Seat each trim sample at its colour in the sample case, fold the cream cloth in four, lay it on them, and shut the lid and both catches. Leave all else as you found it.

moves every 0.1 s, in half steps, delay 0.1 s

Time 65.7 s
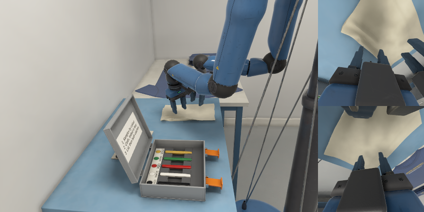C524 R541632553494599516425485564045e620575517 L521632529510598514592485537045e552572450

R478496567486442488500 L532496507488558514500
R479496565487444491500 L530496506488556514500
R483494556488452492500 L527498504489546513500
R488496543492462494500 L521498502493536510500
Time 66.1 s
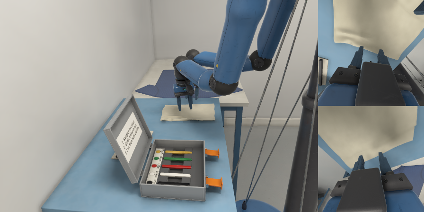C524 R537631567497600503404497529045e608573525 L527631530503600502600497498045e554571454

R492496530494474495500 L515496501495526506500
R497496516497484496500 L509498500498516504500
R498498508
L500500500500502500500
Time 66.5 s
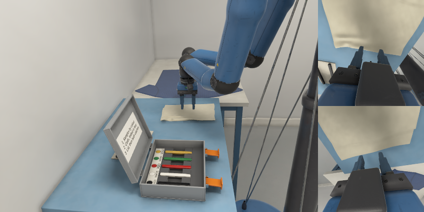C524 R536631571500600500401500516045e604571529 L529631530500600500599500484045e555571454

R500500500500500500500 L500498500
hold
R499500497
R496506489
R493514479500498500500
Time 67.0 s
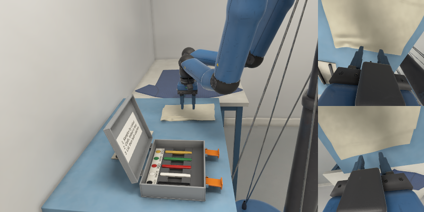C524 R536631571500600500401500516045e604571529 L529631530500600500599500484045e554571454

R489526463
R486534451500496500500
R487540458
R492540471
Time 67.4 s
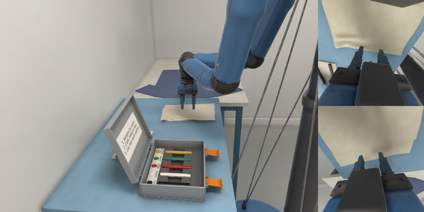C524 R533637562500600500401500513045e604571526 L529631530500600500599500484045e554571454

R495536487
R500530496
R500522500
R500512500
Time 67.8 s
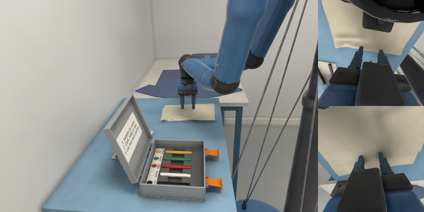C524 R532645560500600500401500513045e603571526 L529631530500600500599500484045e554571454

R502512501
hold
hold
R503508499500498500490
